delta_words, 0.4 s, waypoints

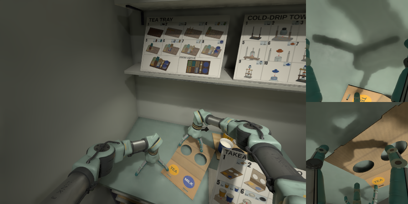R 266 678 517, -8 100 -3, -27 -5 -96, 142, tips 0 -82 146, 71 41 147, -71 41 146. L -15 743 403, -9 99 4, -17 -6 98, 142, tips 0 109 127, 96 -55 129, -96 -55 128. Base. Camera 750, 0 54 84, 100 0 0

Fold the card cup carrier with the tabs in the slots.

R left 6 down 8 near 6 tipaway 1 ccw 6 tipleft 1t500500500i500500500m500500500 L left 5 down 10 tipaway 1 ccw 1 tipleft 4t500500501i500500500m507510507
